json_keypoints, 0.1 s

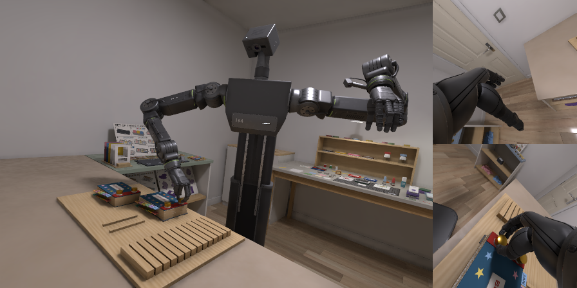R 325 -217 75, -2 -2 -100, 42 91 -3, 19, tips 12 25 104, 21 56 105, 6 56 105, -9 35 48, -18 35 43. L 395 361 419, 0 0 -100, -100 0 0, 81, tips 13 10 103, 18 -89 104, 3 -90 105, -11 -90 102, -24 -88 86. Base. Camera 1102 124 400, -96 -27 -12, -28 95 10
{"right": {"points": [327.2, -214.4, 195.1, 316.9, -234.6, 75.7, 333.1, -199.6, 74.6], "thumb": [11.8, 24.9, 103.7], "index": [20.5, 55.7, 105.0], "middle": [5.7, 56.3, 104.5], "ring": [-8.6, 34.8, 47.7], "little": [-17.9, 34.8, 42.8]}, "left": {"points": [395.7, 361.3, 538.8, 345.1, 361.1, 418.9, 445.7, 361.1, 418.7], "thumb": [12.6, 10.4, 103.3], "index": [17.7, -89.1, 104.2], "middle": [3.3, -89.6, 105.2], "ring": [-10.5, -90.1, 102.1], "little": [-23.6, -87.9, 85.7]}, "base": [0.0, 0.0, 0.000]}

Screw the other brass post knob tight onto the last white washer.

{"right": {"points": [325.1, -214.5, 194.6, 314.0, -221.6, 74.8, 333.6, -207.8, 74.5], "thumb": [13.7, 35.8, 100.0], "index": [19.1, 51.0, 103.3], "middle": [5.4, 50.4, 102.6], "ring": [-8.6, 35.5, 46.9], "little": [-17.5, 34.8, 42.6]}, "left": {"points": [395.9, 360.1, 539.0, 345.4, 360.2, 419.1, 446.0, 360.2, 418.9]}}
